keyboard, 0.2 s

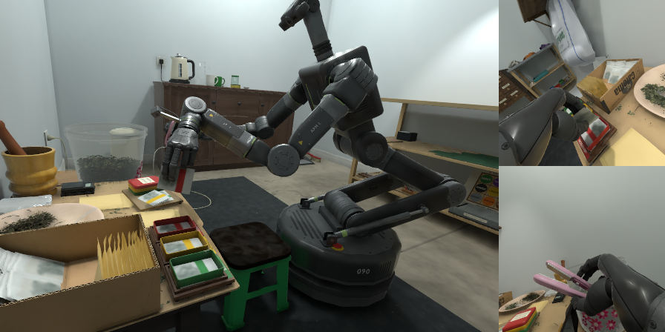R -327 219 1183, -26 30 -92, -79 -61 3, 36, tips 13 20 124, 24 72 125, 6 71 125, -10 41 61, -21 40 55. L -187 232 652, -12 95 -30, -14 29 95, 2, tips 15 -40 123, 24 -57 125, 7 -56 125, -10 -42 59, -21 -41 54. Base. Camera 379, 2 28 96, 100 -8 0

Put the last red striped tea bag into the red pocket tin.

R> x15 L> d5 f10 s22 q7 l3 x2
